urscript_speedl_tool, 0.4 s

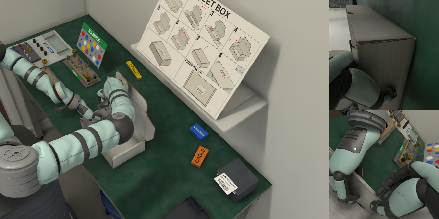R -177 1129 961, 5 100 -3, -60 5 80, 11, tips 13 27 104, 17 51 105, 3 51 105. L -207 1188 956, 54 72 44, -63 0 77, 5, tips 14 -32 103, 18 -49 104, 4 -50 105. Base. Camera 1216, 5 76 65, 100 -6 0

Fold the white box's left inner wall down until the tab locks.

speedl(in_tool([0.001, -0.001, 0.025, 0.00, 0.00, 0.00]), a=5) # right
rq_move(219) # right
set_thumb([0.000, 0.000, 0.000]) # right
set_index([0.000, 0.000, 0.000]) # right
set_middle([0.000, 0.000, 0.000]) # right
speedl(in_tool([0.000, 0.000, 0.000, 0.00, 0.00, 0.00]), a=5) # left
rq_move(255) # left
set_thumb([0.000, 0.000, 0.000]) # left
set_index([0.000, 0.000, 0.000]) # left
set_middle([0.000, 0.000, 0.000]) # left
set_base([0.000, 0.000, 0.000])
